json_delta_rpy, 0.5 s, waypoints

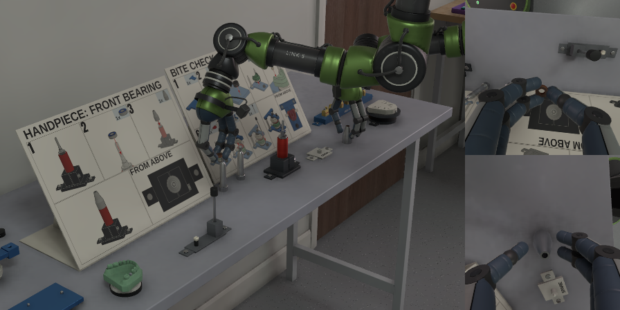R 427 -108 36, -7 1 -100, -97 21 7, 37, tips 0 -27 146, 12 26 147, -12 27 147. L 415 428 156, 0 -7 -100, -1 100 -7, 3, tips 0 13 145, 12 -10 146, -12 -5 146. Base. Camera -582 1528 817, 60 -69 -41, -76 -65 -1

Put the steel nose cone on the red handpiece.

{"right": {"position": {"x": -0.5, "y": -0.5, "z": -15.0}, "rotation": {"roll": 0.4, "pitch": -0.6, "yaw": 0.1}, "grip": 0.01, "thumb": {"thumb_x": 0.0, "thumb_y": 35.7, "thumb_z": -14.9}, "index": {"index_x": 0.0, "index_y": -30.4, "index_z": -9.9}, "middle": {"middle_x": 0.0, "middle_y": -30.2, "middle_z": -9.8}}, "left": {"position": {"x": -0.4, "y": -0.2, "z": 0.0}, "rotation": {"roll": 0.2, "pitch": -0.3, "yaw": -0.3}, "grip": 0.00, "thumb": {"thumb_x": 0.0, "thumb_y": -7.8, "thumb_z": -3.0}, "index": {"index_x": 0.0, "index_y": 12.4, "index_z": -5.3}, "middle": {"middle_x": 0.0, "middle_y": 1.0, "middle_z": -1.0}}, "base": {"forward": 0.3, "left": 0.1, "turn_left": 0.0}}
